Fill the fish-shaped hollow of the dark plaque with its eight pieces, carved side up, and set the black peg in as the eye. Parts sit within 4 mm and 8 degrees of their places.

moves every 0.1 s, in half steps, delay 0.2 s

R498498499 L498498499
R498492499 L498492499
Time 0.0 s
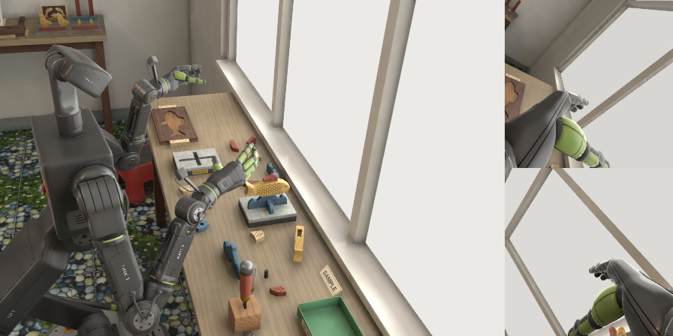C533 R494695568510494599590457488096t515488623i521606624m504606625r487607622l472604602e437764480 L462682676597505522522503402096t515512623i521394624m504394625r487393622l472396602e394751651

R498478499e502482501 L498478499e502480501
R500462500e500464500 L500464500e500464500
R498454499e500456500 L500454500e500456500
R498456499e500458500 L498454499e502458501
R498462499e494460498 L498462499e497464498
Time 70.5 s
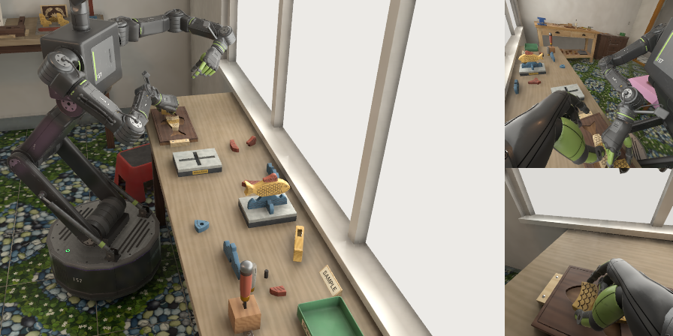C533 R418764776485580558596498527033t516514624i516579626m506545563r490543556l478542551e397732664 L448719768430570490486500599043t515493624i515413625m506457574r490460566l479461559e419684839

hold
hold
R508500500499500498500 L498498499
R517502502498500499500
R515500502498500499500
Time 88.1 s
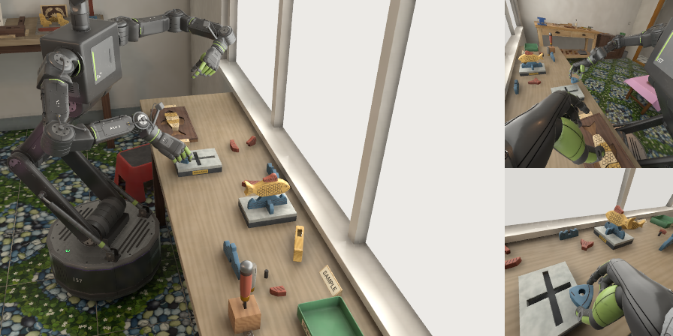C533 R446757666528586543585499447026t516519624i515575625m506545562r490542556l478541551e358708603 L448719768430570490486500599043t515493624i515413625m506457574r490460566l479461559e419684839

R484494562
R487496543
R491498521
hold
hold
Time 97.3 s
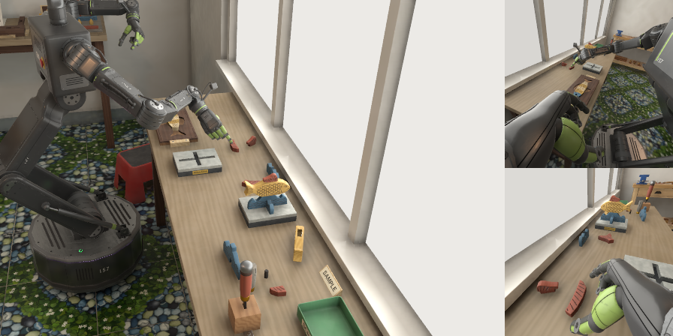C533 R486764719557580517530498405057t515497624i515596626m506544574r490540566l478540559e418717668 L362719844459570442418500558043t515493624i515413625m506457574r490460566l479461559e291684872

hold
hold
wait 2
R499498502
hold
hold
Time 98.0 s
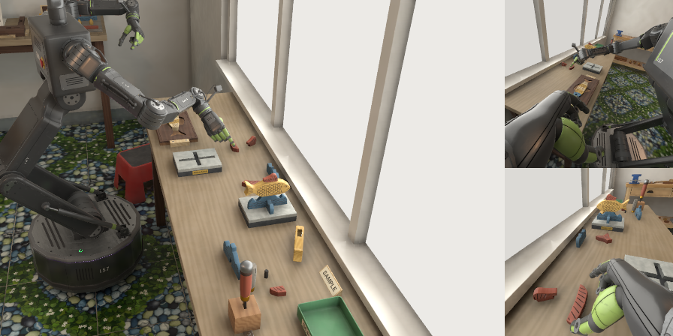C533 R489766718558580514526498404057t515497624i515596626m506544574r490540566l478540559e418718670 L362719844459570442418500558043t515493624i515413625m506457574r490460566l479461559e291684872

hold
R508506502501496498500t500498500i500502500
R516514508501492498500
R518520509
R515520507500496500500
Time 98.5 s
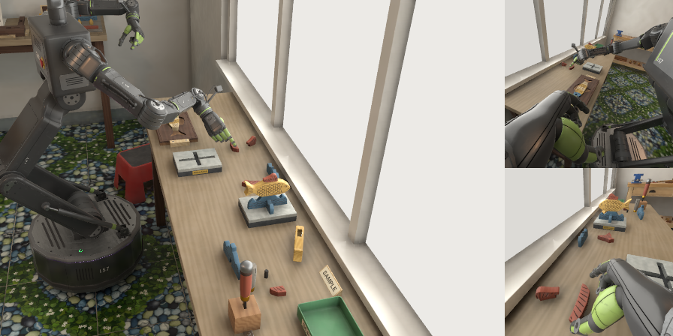C533 R490767719558580516528498404059t515496624i515598626m506544574r490540566l478540559e418718670 L362719844459570442418500558043t515493624i515413625m506457574r490460566l479461559e291684872

R507518504501496498500
R502516501
R501508498500498500500
hold
hold
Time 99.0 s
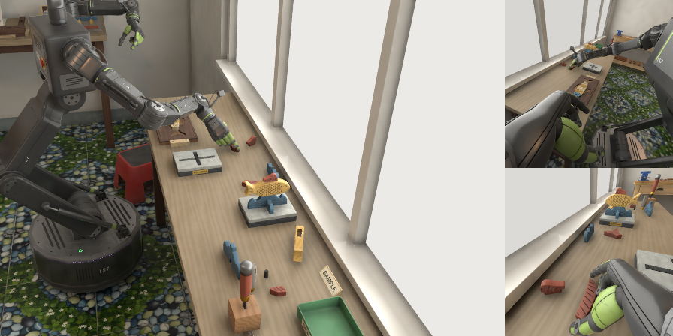C533 R493772721558579518532498405061t515495624i515598626m506544574r490540566l478540559e418720673 L362719844459570442418500558043t515493624i515413625m506457574r490460566l479461559e291684872

hold
R498500499t500506500i500495500
R498502499
R498502499
R498502499t500505500i500496500
Rt500506500i500496500
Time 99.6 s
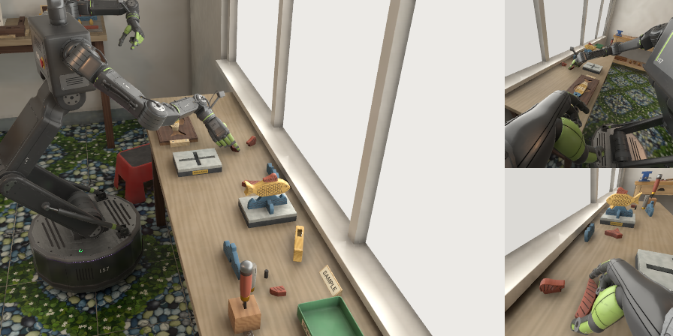C533 R493773720558580518532498405053t516501624i515594626m506544574r490540566l478540559e418720673 L362719844459570442418500558043t515493624i515413625m506457574r490460566l479461559e291684872

R498500499t500502500i500499500
R498500499t500507501i500494501m500500499r500500499l501500500
R497498501t499512501i500487501m500500497r500500497l501500498
R493478503500494500500t500515500i501484501
R490458505500486500500m500500497r500500497l501500497e504474474
R483454508500474500500m500500497r500500497
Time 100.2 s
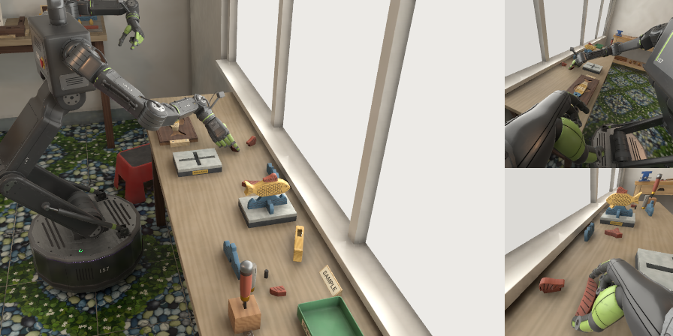C533 R493773721558580518533498405049t515504625i515592626m506544572r490540564l479540558e418720673 L362719844459570442418500558043t515493624i515413625m506457574r490460566l479461559e291684872

R472460516502460501500m500500497r500500497l500500498
R463470522502450501500m500500497r500500497l500500498
R461476525501444498500
R457484528501440498500m500500497r500500497l500501498
R459488529502438501500
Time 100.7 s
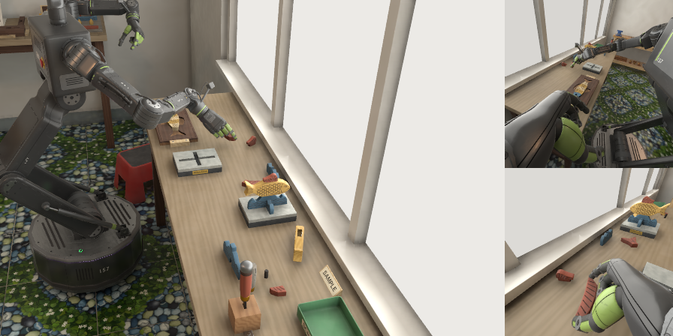C533 R486763726548580537563499422049t515504624i516592626m506544568r490540560l479540555e416713661 L362719843459570442418500558043t515493624i515413625m506457574r490460566l479461559e291684872

R459492529502438501500t501514500m500500497r500501498l500501498
R459494529503440499500e487460464
R459496529501440498500
R461494530500438500500i500485500m500501499r499501499l500501499
R460496532502438501500
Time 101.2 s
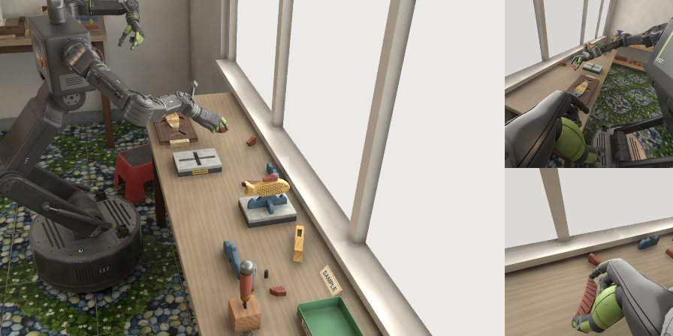C533 R474761735520579557595498469049t515504624i516592626m506544564r491541557l479541552e411703649 L362719843459570442418500558043t515493624i515413625m506457574r490460566l479461559e291684872

R462496531502440501500
R466496529501446498500r500501499
R469496528501452498500
R471498524502456501500e524470519
R479496520500464500500e524468519
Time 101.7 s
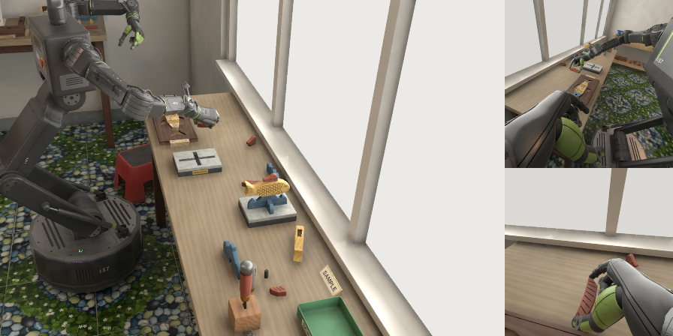C533 R462761744488580559597498523049t515504624i515592625m506545563r490542556l478542551e411697646 L362719843459570442418500558043t515493624i515413625m506457574r490460566l479461559e291684872

R484496514501472498500e517480515
R480500514500474500500e512498515
R481498516500472500500e507512511
R475498522500462500500e503532514
R466498529500450500500e507542523
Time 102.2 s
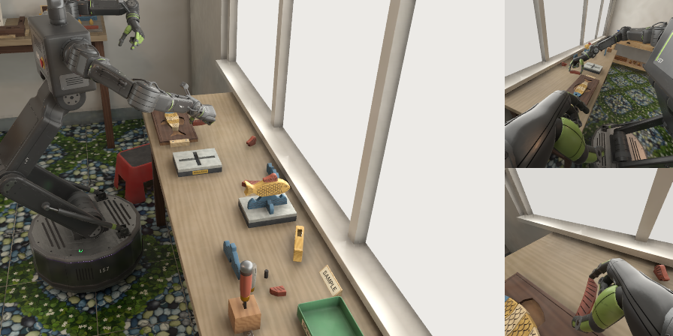C533 R456761749470580553586499551049t515504624i515592625m506545563r490542556l478542551e416692650 L362719843459570442418500558043t515493624i515413625m506457574r490460566l479461559e291684872

R459496536501442498500
R458496538501440498500
R456498537501440498500
R455500538501438498500
R456500537500440500500
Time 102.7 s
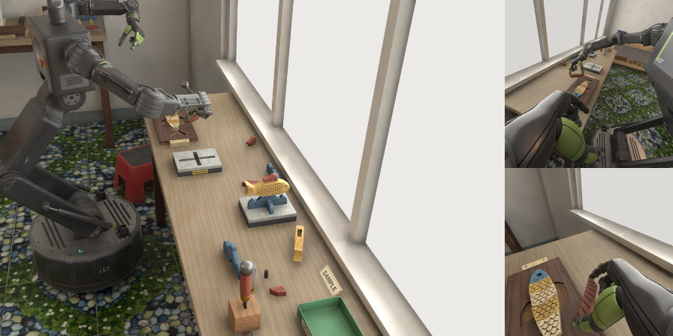C533 R447761756451580535556498583049t515504624i515592625m506545563r490542556l478542551e419701658 L362719844459570442418500558043t515493624i515413625m506457574r490460566l479461559e291684872

R457500537500440500500
R460502534500444500500e524512583
R462506531500450500500e519508580
R469508523501460498500
R478512517501472498500
